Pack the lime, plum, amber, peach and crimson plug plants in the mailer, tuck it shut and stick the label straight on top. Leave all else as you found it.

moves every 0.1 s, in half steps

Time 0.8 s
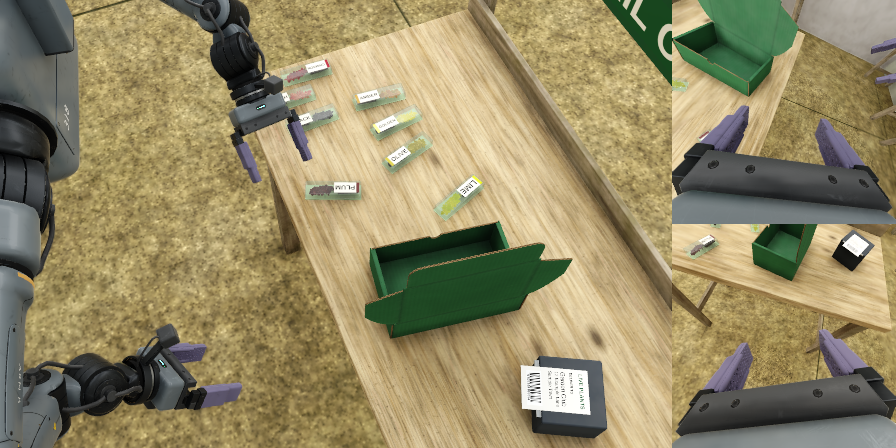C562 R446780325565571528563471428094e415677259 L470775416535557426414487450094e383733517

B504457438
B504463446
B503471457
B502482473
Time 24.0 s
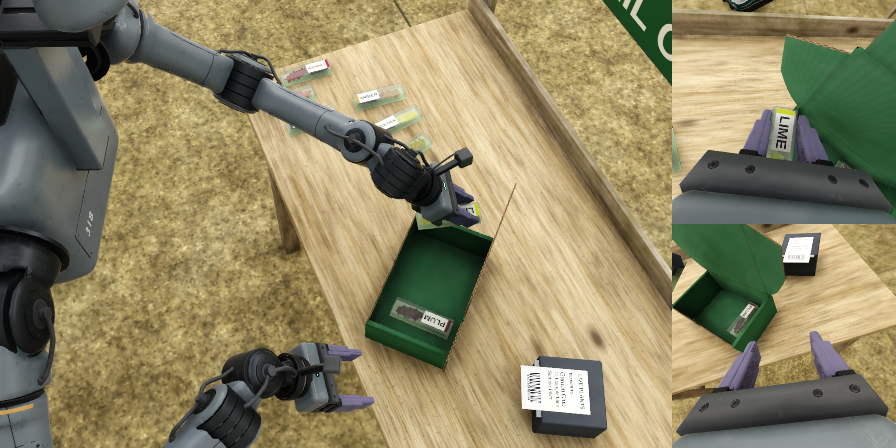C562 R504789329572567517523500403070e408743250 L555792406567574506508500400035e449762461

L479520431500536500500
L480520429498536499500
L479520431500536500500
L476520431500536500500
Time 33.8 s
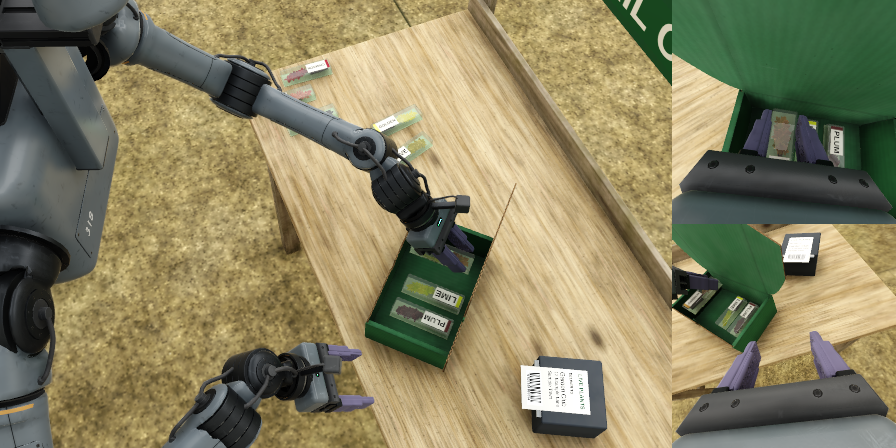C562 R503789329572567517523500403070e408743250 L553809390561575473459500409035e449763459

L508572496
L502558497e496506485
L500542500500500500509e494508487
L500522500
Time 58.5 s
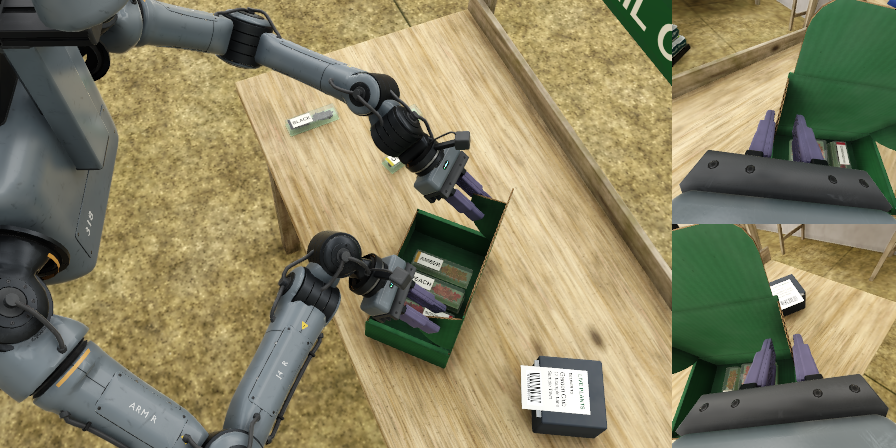C562 R535783352576557470463500407027e457745286 L559782403573558463455500411027e450752480

R504500515500520500480 L492500483498482499500
R503500507499512502500 L495500489500488500500
R498498496 L497500493
R487502494499502497500 L491504499
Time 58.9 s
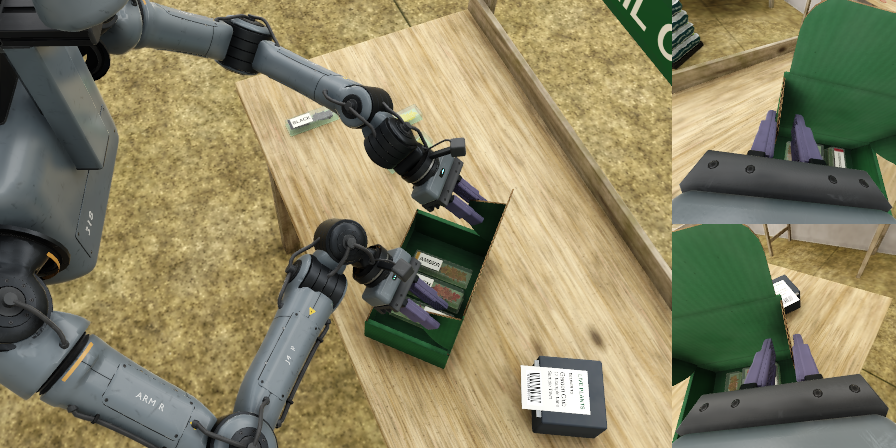C562 R535783353574557464456500410027e460744291 L558782401576557469462500408024e449754478

R478508500499500494500 L482510505498500496500
R473516508496500492500 L475518512497500491500
R468524515495500489500 L467524517496500488500
R466530518495500489500 L464530514494500487500
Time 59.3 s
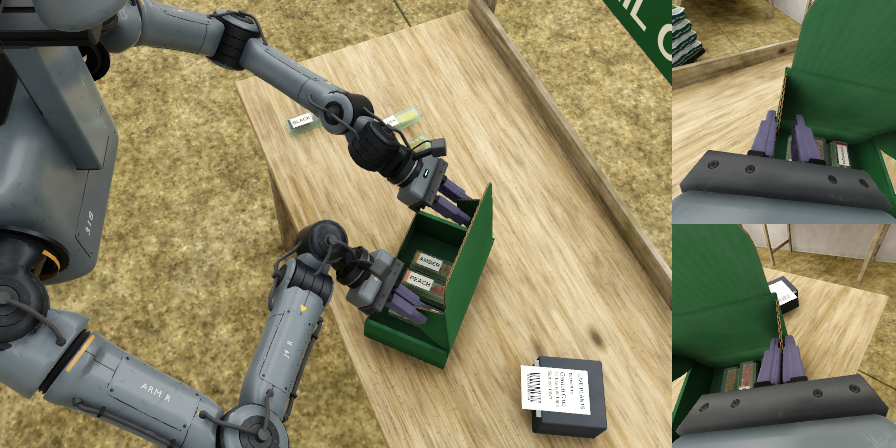C562 R529786355578550463456501410007e464738291 L552786404580551467462500407024e443756483

R466536516495500489500 L467534514493500488500
R469540511493498488500 L469536513493502488500
R473542508493498488500 L474536514494504487540
R478544507493498488500 L470534521497502491540
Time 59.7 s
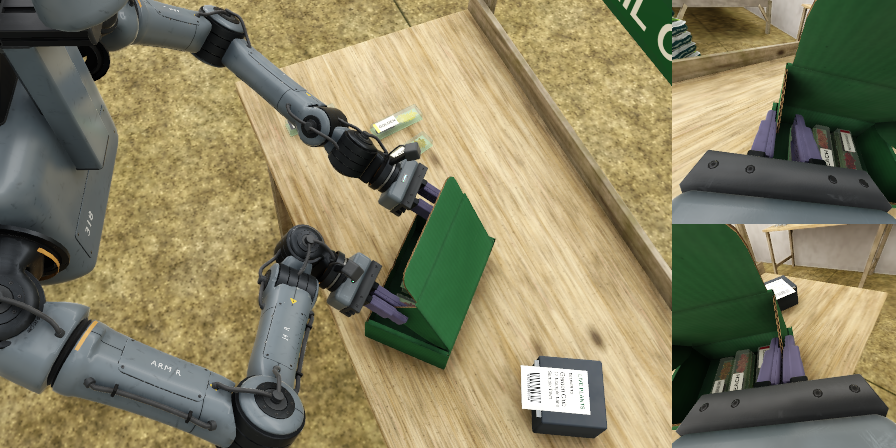C562 R522794357583541461457501410007e469732298 L545794407583542464461500408024e435759488

R481546507493496488500e515494546 L459528533499500497540
R485542504494496491500e510500543 L441516542502500504540
R491536503496498492500 L421508543505502511540
R496524502 L414490532508502520540
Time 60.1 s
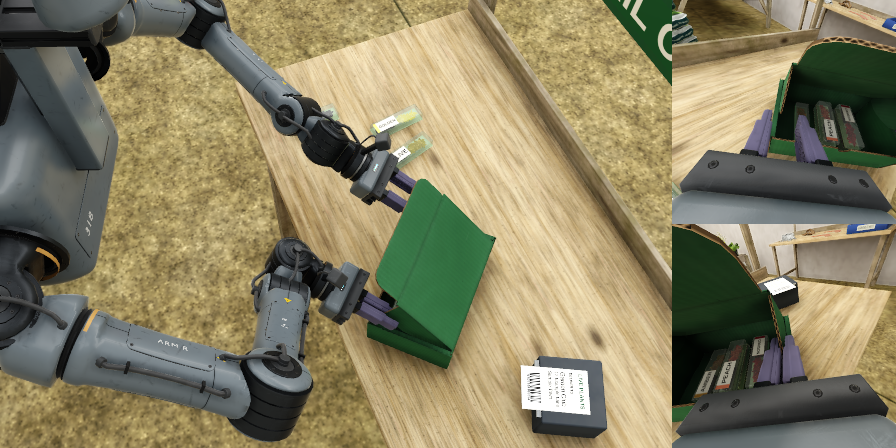C562 R519802358586533462459500409007e472731307 L530797416581547465460500408041e425757498

R499512502 L418470511513500528536e482468541
R500504500500500500500 L432456493513500531500
L448454484512502529500e538474504
L460452481513502528500e570470489
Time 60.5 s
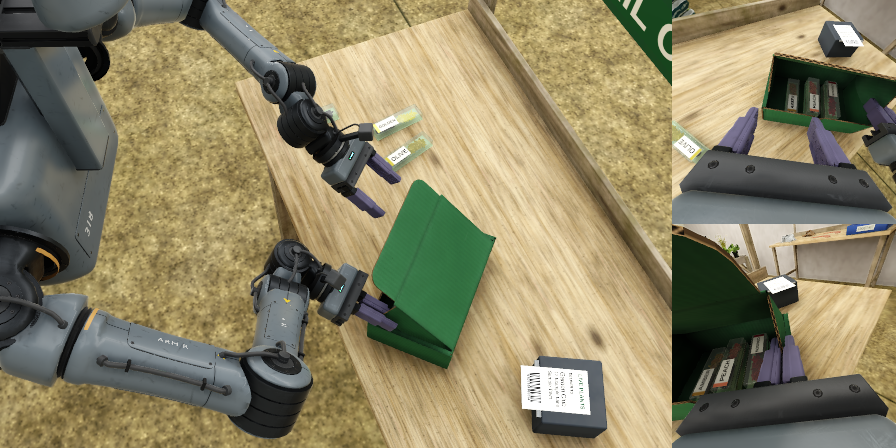C562 R519803358586532461459500409007e472732308 L516788414568566469459499409070e426750504

L469454477513500528500e595468469
L478456476514500526500e609462452
L485458476512500525500e608456442
L492460473511500524500e604438444
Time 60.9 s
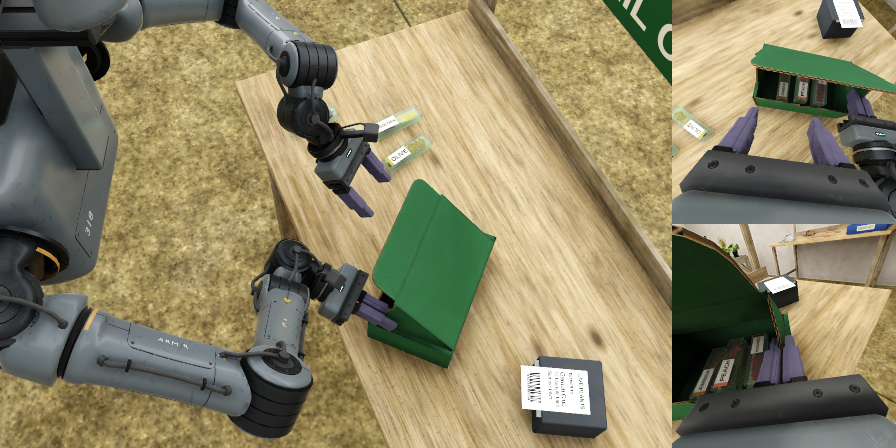C562 R519803358586533461459500409007e472732308 L511779409555580475459499409070e447742496

L495464468510500521500e603404453
L499464466512500522500e598372457
L504460462512500525500e589356446
L508458455513500528500e574364429
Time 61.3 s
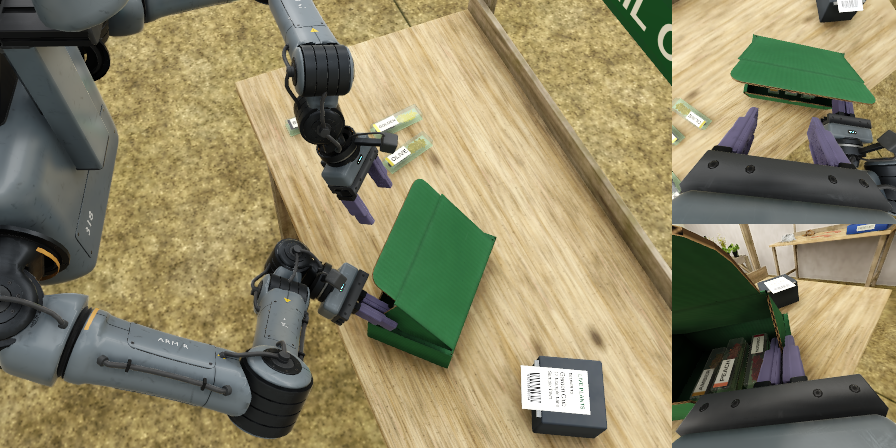C562 R519803358586533461459500409007e472732308 L511771400540590482459500409070e467717486

L515466445514500529500e561384408
L525478437513500528500e548404400
L519488457508500517500e524440435
L507494486
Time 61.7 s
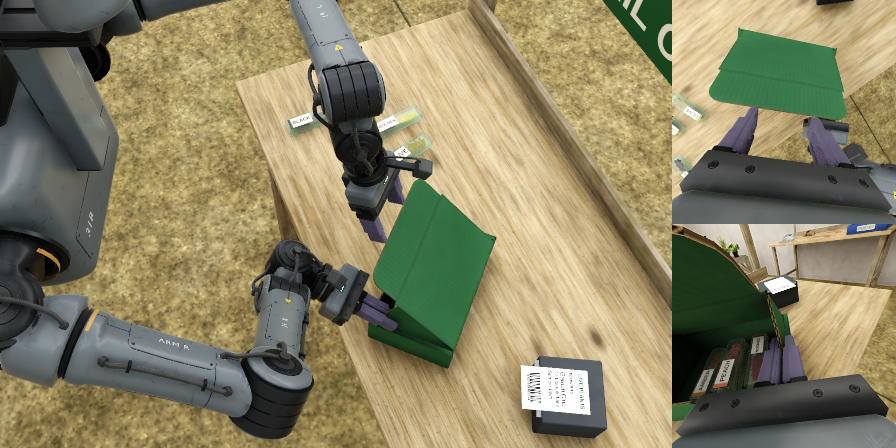C562 R520803358586533461459500409007e472732308 L515767390526596489459500409070e477697467

hold
hold
L514510497e502496494
R500500500500500500517 L526520493500498500500e502484489
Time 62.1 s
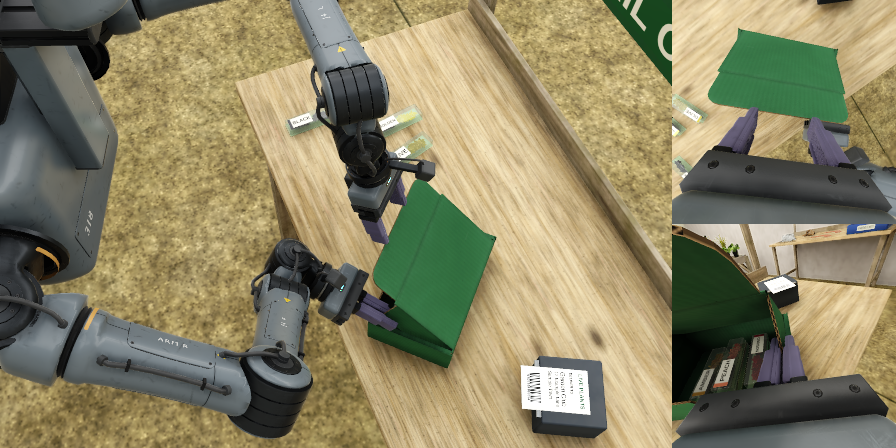C562 R519803358586533461459500409007e472732308 L516767390525596489459500409070e477696467

L521520494e502486489
L507516497e501492496
L501510498e501490496
L497512501e500496500
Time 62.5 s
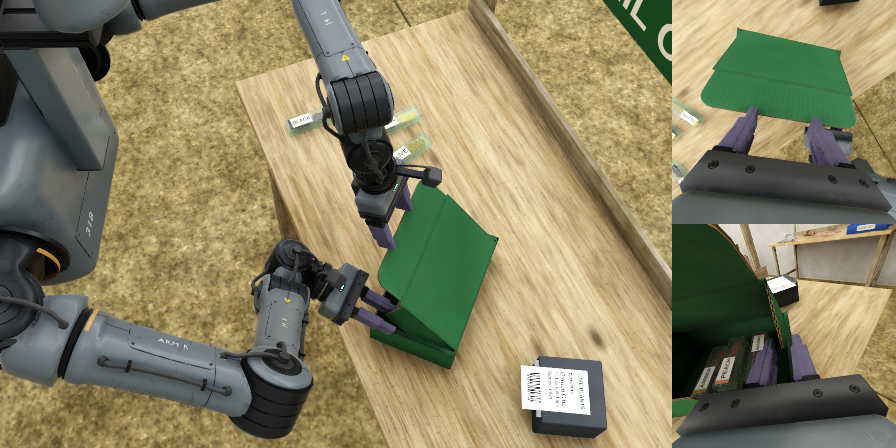C562 R519803358586533461459500409024e472732308 L519771390525596489460500408070e478693465

Le500496500
hold
hold
hold
R464494507
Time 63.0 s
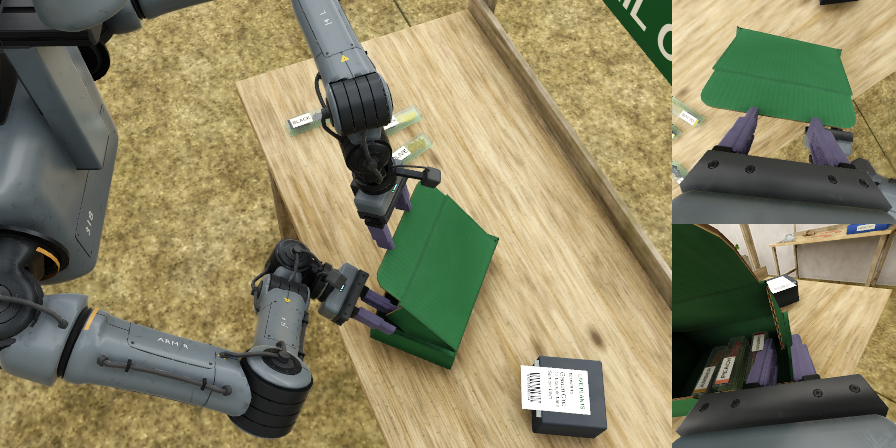C562 R519803358586533461459500409024e472732308 L519771390525596489460500408070e478692465

R431488507502498504500e503490492
R438484471507490507500e500472442
R465482426512484511500
R497482418514478514500
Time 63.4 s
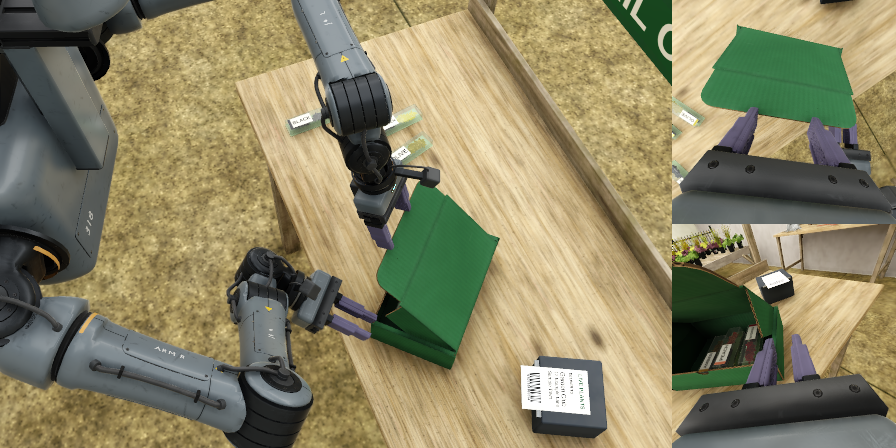C562 R508800352587539470466503406024e472725298 L518772390525596489460500408070e478693465

R520484434517476518500
R534486453518476519500
R541488467521474519500
R547488476519472518500e406512382
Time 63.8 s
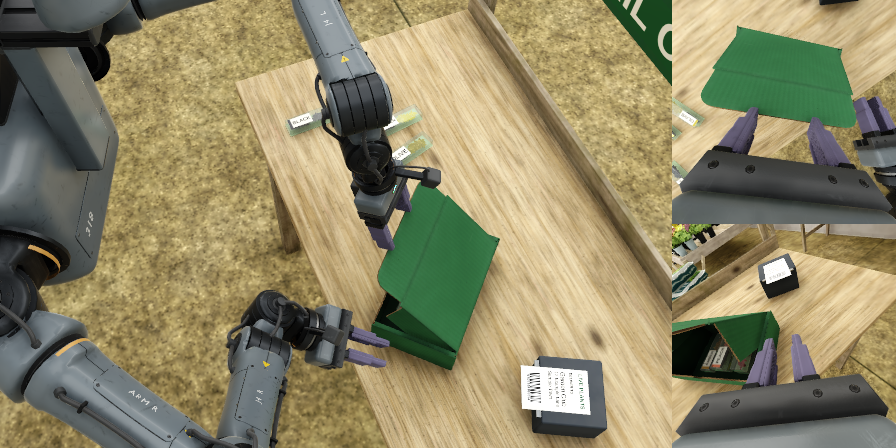C562 R514796341584554493483513402024e462716271 L519771389525596489460500408070e478693465

R552486477518472517500e414508409
R557486480519474518500e442488440
R559488487518474519500e472476467
R561488495518474519500e491474484
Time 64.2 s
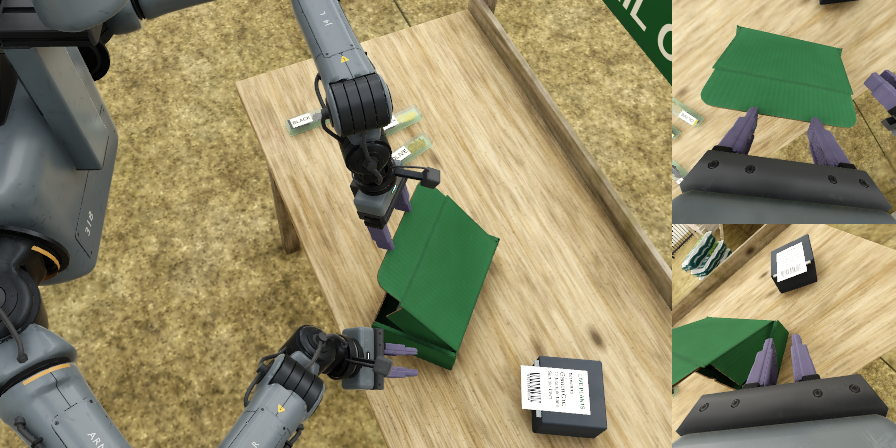C562 R526794337575564517500526403024e449714257 L518772389525596489460500408070e478693465

R563490503520474521540e506478499
R565492517521474519540e522482514
R563494532519472518540
R560500554519472518540
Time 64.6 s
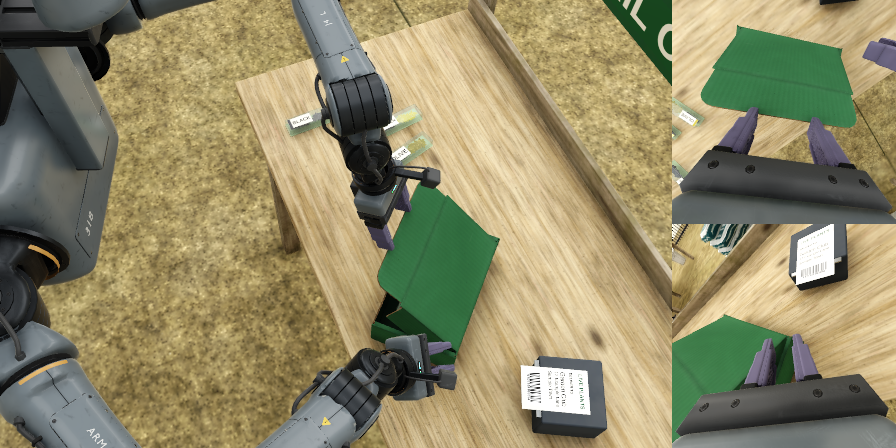C562 R540792340560569541514541410033e453711260 L518772389525596489460500408070e478692465

R554506574519474518540
R548512590517476518540
R547516596515478517500
R547516599516478516500
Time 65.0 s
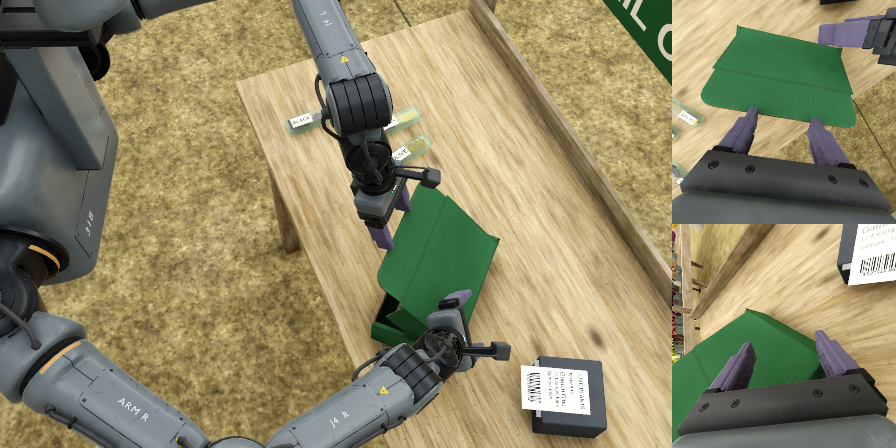C562 R552794359541569559524555420088e467715278 L518772389525596489460500408070e478692465

R543514591516478513500
R527508554509488508500
R509504516
R501500496500500500500
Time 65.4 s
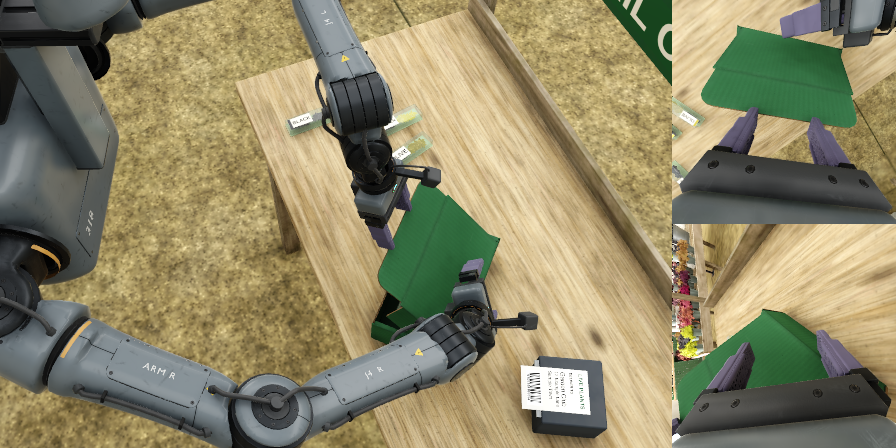C562 R558796372529567568527562427088e473718294 L519772390525596489460500408070e478692465

hold
hold
R499508512
R498518525
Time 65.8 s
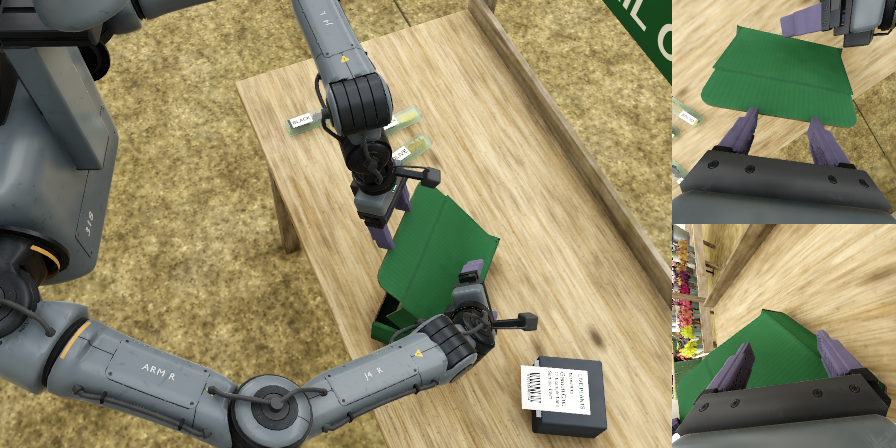C562 R558797372530567568528562427088e473719295 L519772390525596489460500408070e478692465

R498522532499498497500
R498520528
R496518517
R496514507 L500502500498500499500
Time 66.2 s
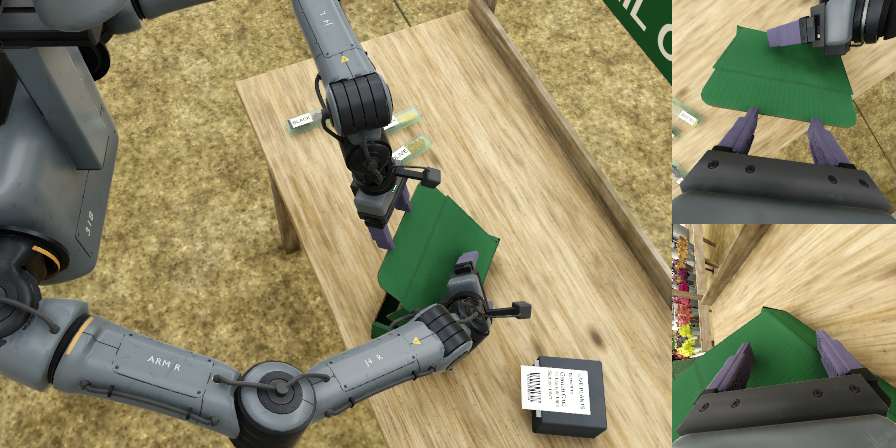C562 R557801378530567568529562427088e474722299 L519772390525596489460500408070e478692465

R496508502 L500506500497500491500
L498510499492500483500
L496514499491500482500
L492518502491500482500
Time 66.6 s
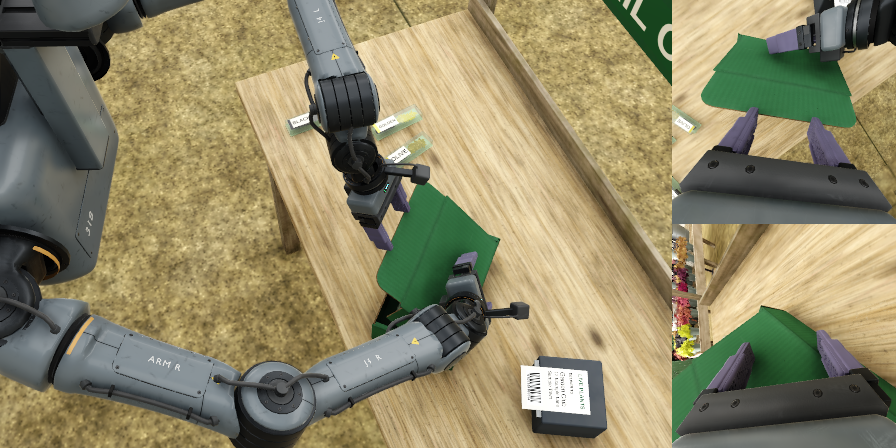C562 R557802378530567568529561427088e474722299 L518773390535592485460500408070e476695470

L493518503491500482500
L493520503492500480500
L493528503489500473500
L492536502485502468500
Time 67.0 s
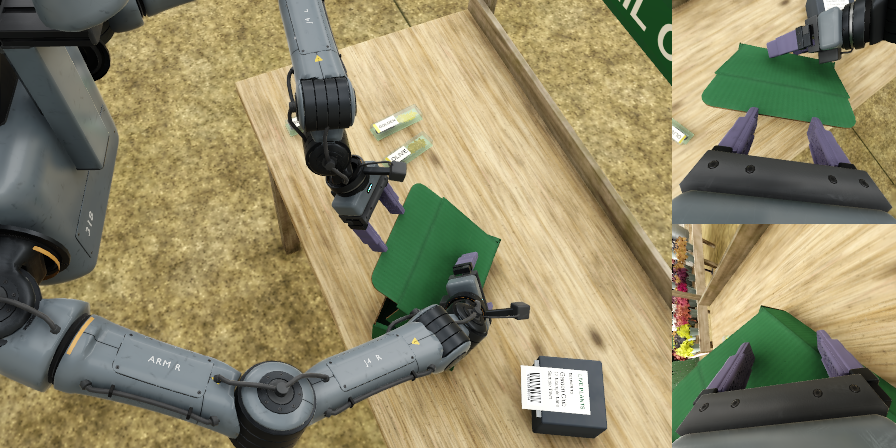C562 R557802378530567568529561427088e474722299 L516776390547586480460500408070e474700477

R495502504 L492540502483502467500
R494502506502498501500 L496538499483500467500
R490502508500496500500 L499536497487500469500
R489502509500496500500 L503534495487500472500e475544534
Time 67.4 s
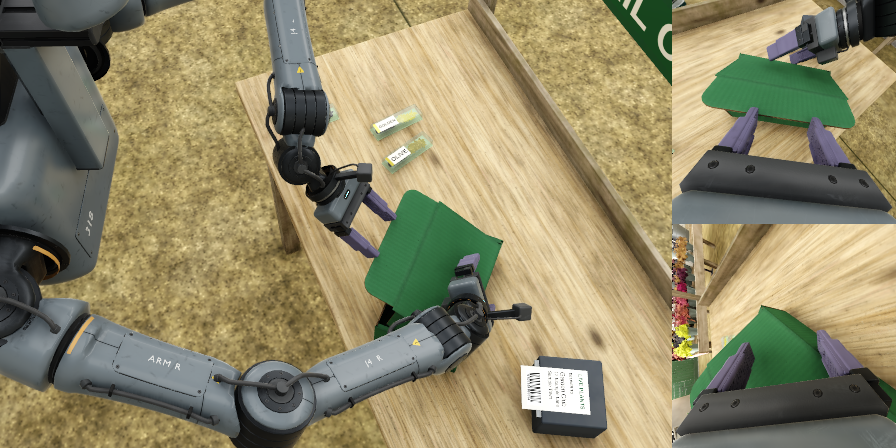C562 R558802377531567567531560426089e474722299 L513784391568568470459500409070e468710487

R486502510502496501500 L506530494488500475500e483534518
R484502513502496501500 L509530497489500476500e499522494
R484504513501496503500 L514528497489500476500e508524477
R487504513501496503500 L515530496488500475500e511534466
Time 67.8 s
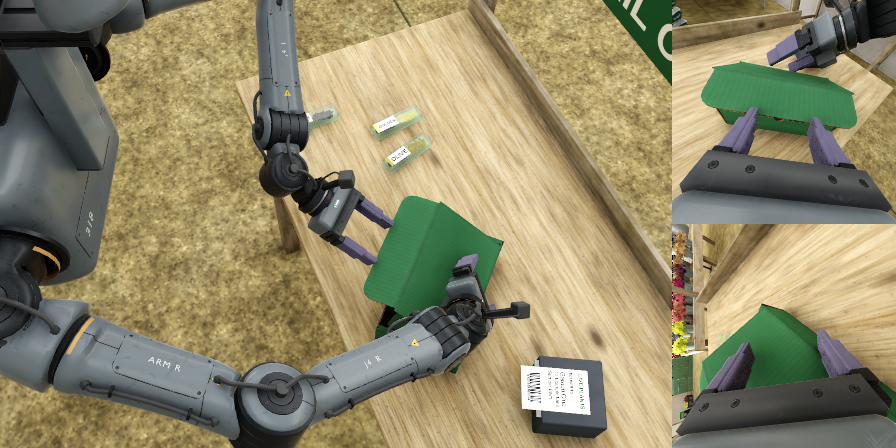C562 R558802377531567567534558426088e474722299 L514790391578552466460500408070e466717488

R487504513502494501500 L514532497488502475500e507552461
R486504510503494499500 L514530497489500476500e495566468
R489504509501496498500 L515524496491500477500e486570474
R490504508500496500500 L517520492490500479500e481566478
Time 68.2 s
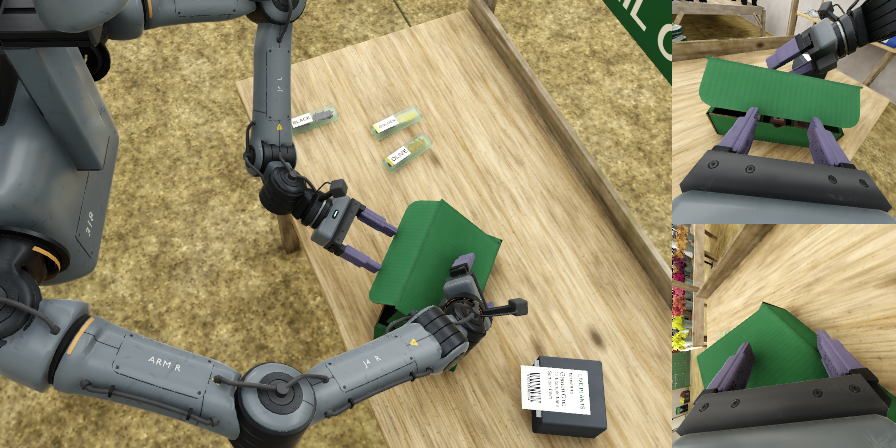C562 R557802378531567568538557427088e474722299 L516797390586536462460500408070e466729481

R490504508500496500500 L520518492490500479500e477564480
R490504508500496500500 L522518493492500480500e477556480
R491506506500496500500 L522514493494500484500e483546479
L523510491494500487500e486534481
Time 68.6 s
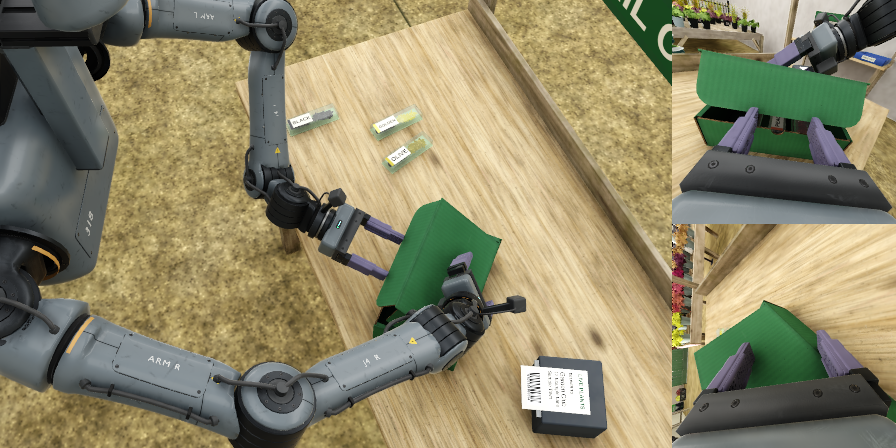C562 R556802378530567568540556427088e474721299 L520801389589521461460500408070e461741477

L526508491495500489500e489530481
L523506491497500491500e490524486
L520502492497500493500e492518490
L513500494e494510494
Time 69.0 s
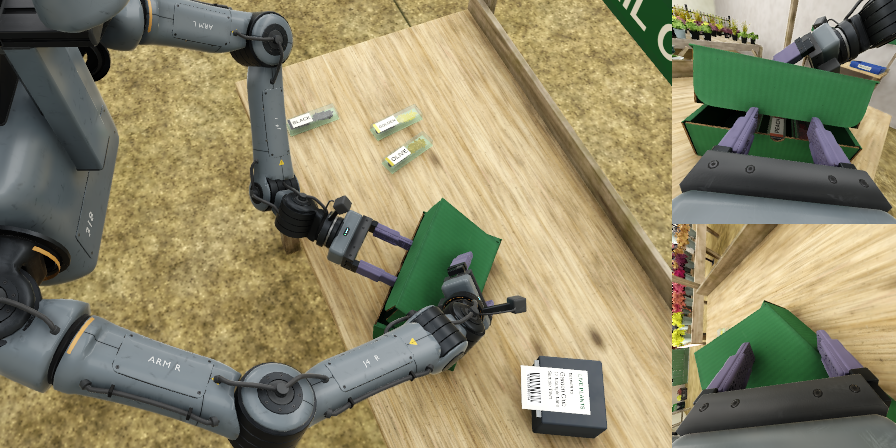C562 R556802378530566568540556428088e474722299 L524802387590515460460500409070e459747474

hold
hold
R489508505496492495500 L503498499
R487510506493486488500 L503500499
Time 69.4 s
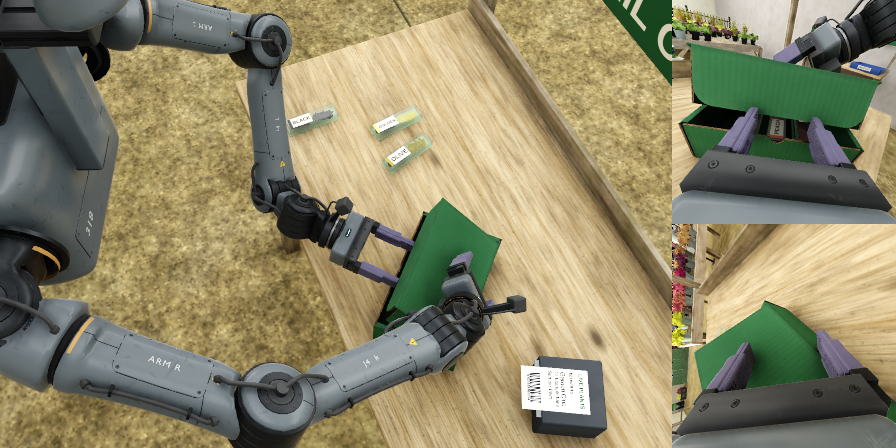C562 R556802379530566569542555428088e474721299 L525803387591514460460500408070e458747474

R484514506490484486500 L503502499
R482518505488482485500 L503502499
R482518505489482483500
R483516503491482484500 L502498501
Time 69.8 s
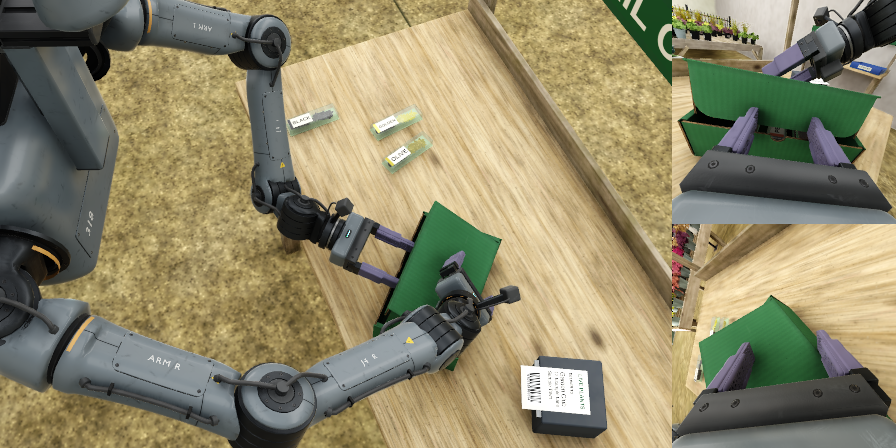C562 R555802380531566569556546431088e474720298 L525804387591515460460500408070e458748473

R483520503490482486500 L499498502
R482522505488482485500 L496496502
R479524506488482485500 L493494503
R481526504488484485500 L489494505
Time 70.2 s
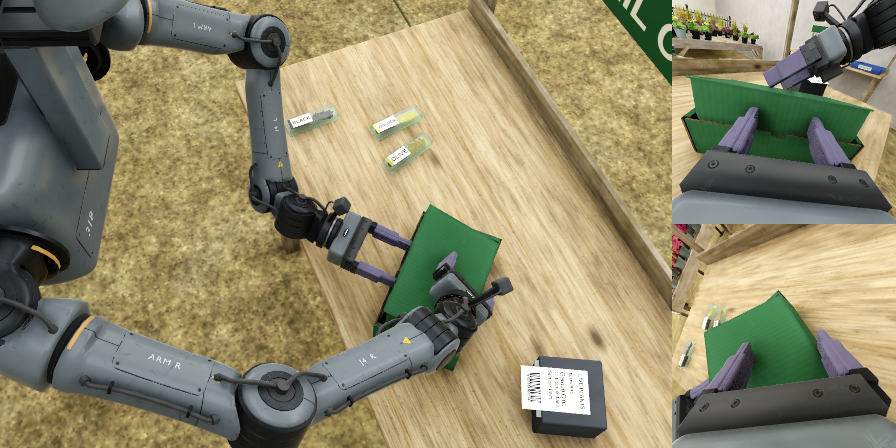C562 R553803380530565570569536437088e474720298 L523804387591515460460500408070e457748474

R483524503487484484500 L480494508
R485522504489484483500 L472492513e485506519
R491516503493486486500 L468490515e478510526
R493514500494488491500 L471486514e482506524
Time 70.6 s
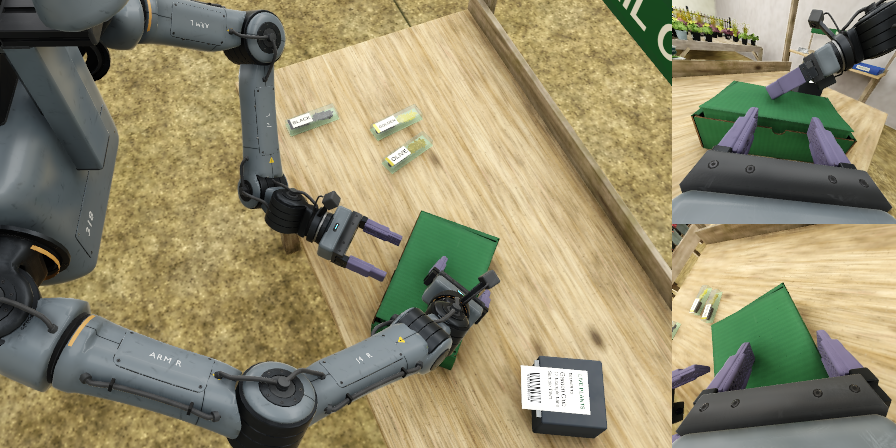C562 R551806381530566569579524443088e474720298 L518802390591514460460500408070e454749478

R494514501496492495500 L476486511e485504519
R496514502 L483486508e487504516
L489492505
hold
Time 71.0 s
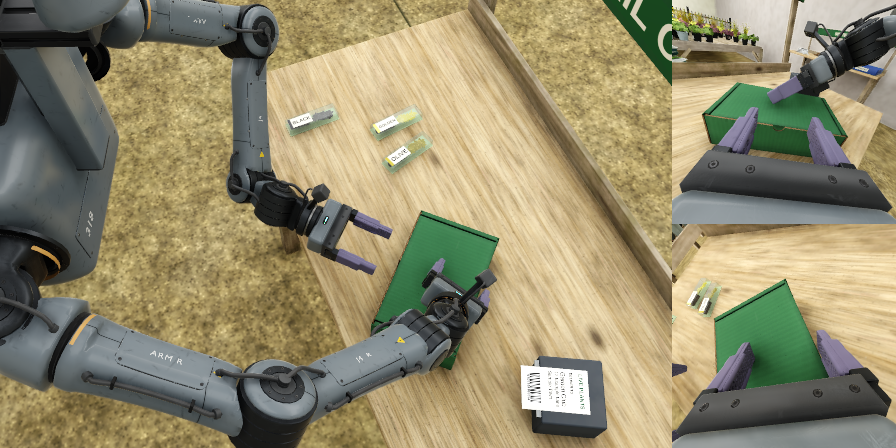C562 R551808381529566569581521445088e474720299 L514799391591514460460500409070e452750482

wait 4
L497502501
hold
L497502501
hold
hold
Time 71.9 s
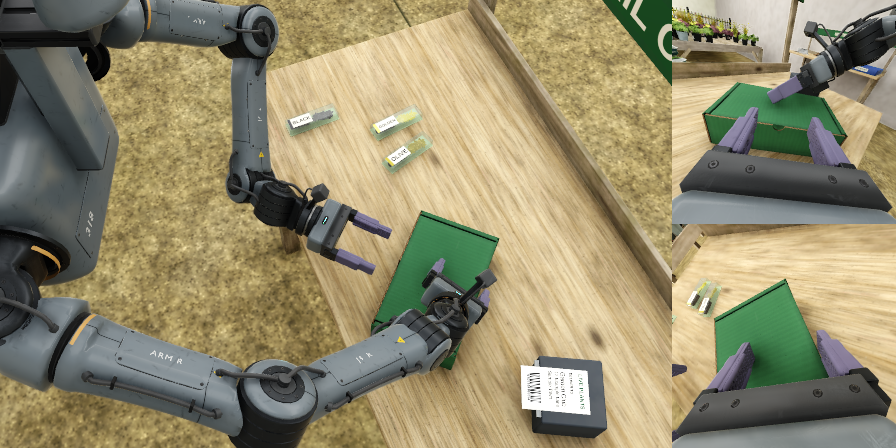C562 R551808381529566569581521445088e474720299 L514799391591514460460500409070e452750482

R496474488 L500500500501500503460
R498446474500504500460e499454461 L503498499503500507460
R508446467508514503460 L507496497503500507460
R509468468517522507460 L508496498503500507500
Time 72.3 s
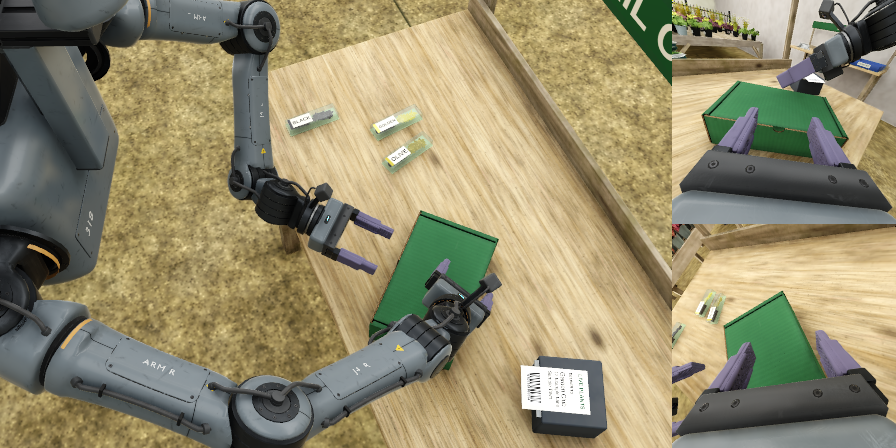C562 R551799376533564569577525440078e474714292 L515799391590518460460500408063e453748482

R507488471522526510460 L506498502503500507500
R508498474522526510460 L506500502503500507468
R511504476522528507474 L506498499503500507500
R511504476522528507500 L507496497504500505500
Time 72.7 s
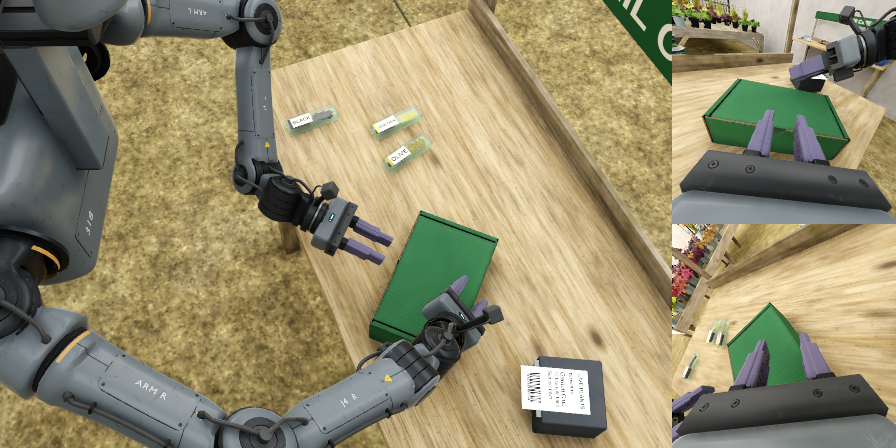C562 R553798370544555571561540431036e469720285 L516798391589524461460500408030e454745484

R509504475522528507500 L506498499504500505500
R509504475522528507500 L506500499503502507500
R511504473522526507500 L506498502503500507500
R511504473522526507500 L506498502503500507500
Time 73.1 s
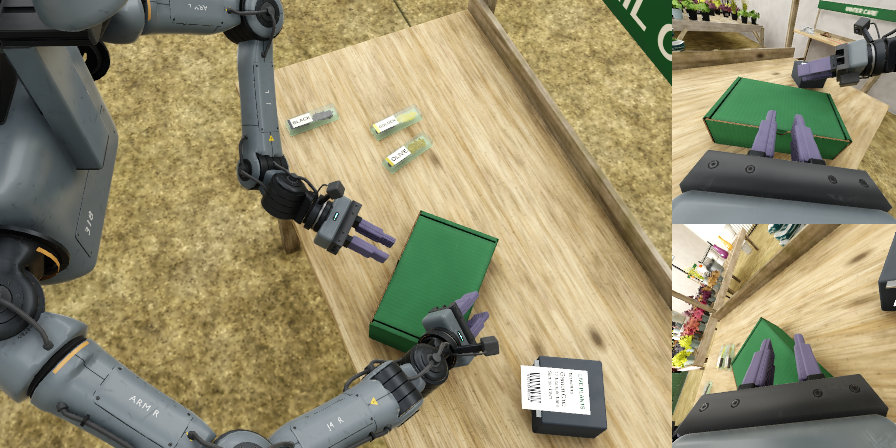C562 R556799364556546569543555429030e464726280 L518798391588529461460500409024e455743485

R511504473522528510500 L506498499503500507500
R509504475522528510500 L506498499503500507500
R511504473522528507500 L506498499503500507500
R511506473520528506500 L507498500503500507500
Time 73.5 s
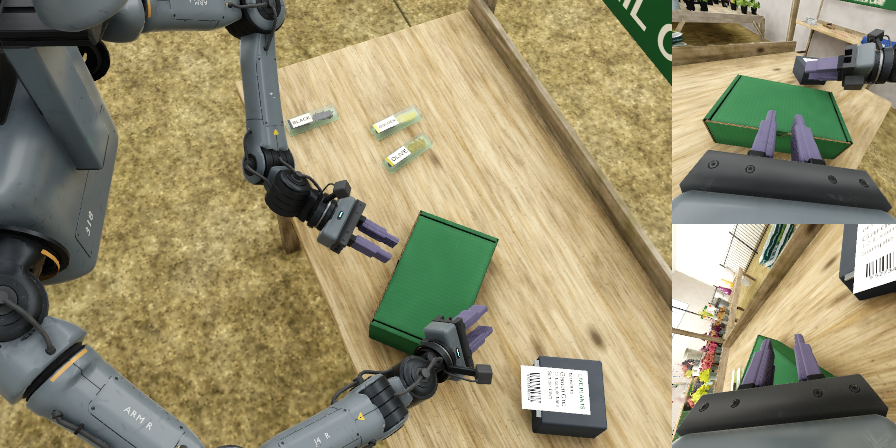C562 R558800358567539563524569432030e459733277 L519798391586534462460500409024e456740487

R511506473522528507500 L507496500503500507500
R511504473522528507500 L507496500504500508500
R509506472519528508500 L504498501504500508500
R508506474519528508500 L506498499503502507500
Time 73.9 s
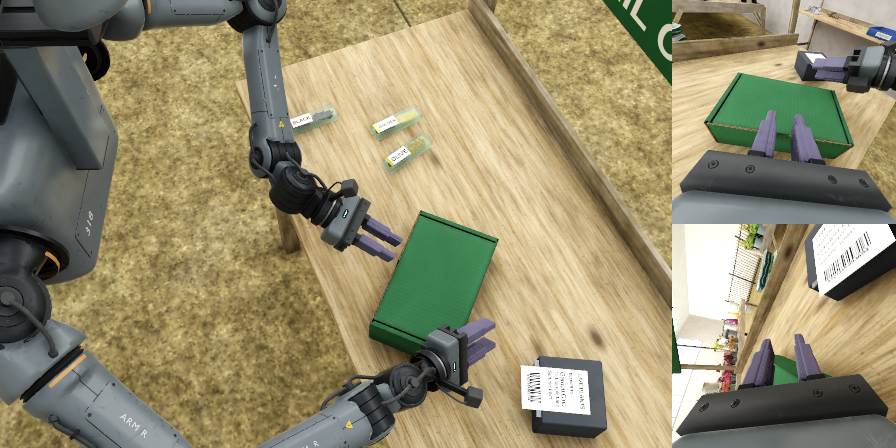C562 R560801352577535553505580440030e455738276 L520797391584540463459501409024e456738488

R508504474522528507500 L506498499503502507500
R509504475522530507500 L506498499503500507500
R511506473520530506500e491516503 L506498499503500507500
R508506474517530507500 L506498499503500507500
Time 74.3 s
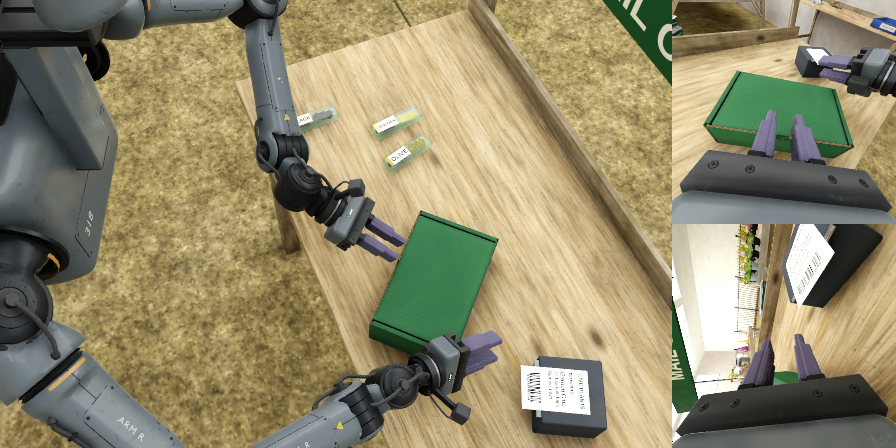C562 R562803346586532540489588454030e452743276 L522797391582544463459501409024e457736489

R508504474517530507500 L507498500503500507500
R508506474520530506500 L507498500503500507500
R508508474517530507500 L504498501503500507500
R507506476516530506500 L503498499503500507500
